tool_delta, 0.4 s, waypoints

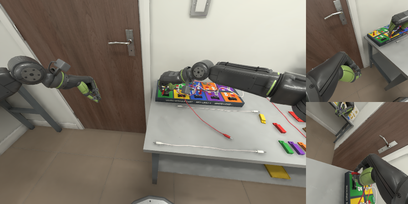R 55 356 478, -15 95 28, -86 -26 43, 0, tips 15 36 124, 16 57 125, 7 45 63, -10 43 56, -22 42 51. L -239 323 382, 38 92 -7, -19 0 -98, 0, tips 14 -38 125, 17 -50 125, 7 -43 73, -10 -41 65, -22 -39 59. Base. Head 6 42. Camera 466, 0 67 74, 100 0 0

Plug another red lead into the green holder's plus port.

R435528514502474448501t502514495i502486494m500500500r500500500l500500500 L499500500500500500500t501497499i499498500r500500500l500500500 B500500500
